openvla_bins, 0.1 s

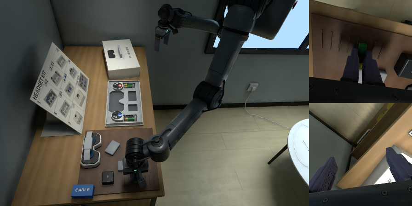R 43 -355 1262, -8 68 73, -55 58 -60, 94. L -81 304 851, -8 68 73, -99 5 -16, 13. Base. Camera 882, 8 -68 -73

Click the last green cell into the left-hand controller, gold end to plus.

128 128 128 128 128 128 255 126 109 135 126 112 111 0 128 128 128
